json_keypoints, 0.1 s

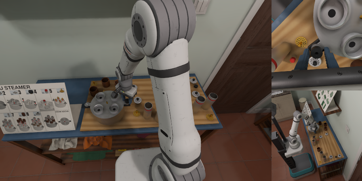R 451 150 126, 0 -1 -100, 59 80 -1, 36. Base. Camera 0 142 753, 64 -6 -77, -10 -100 0
{"arm": {"points": [451.5, 150.5, 246.5, 434.8, 127.3, 126.7, 467.9, 172.2, 126.3]}, "base": [0.0, 0.0, 0.000]}

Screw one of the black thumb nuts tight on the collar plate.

{"arm": {"points": [451.1, 150.5, 246.5, 448.0, 122.2, 126.7, 454.7, 177.6, 126.4]}, "base": [-0.2, 0.0, 0.000]}
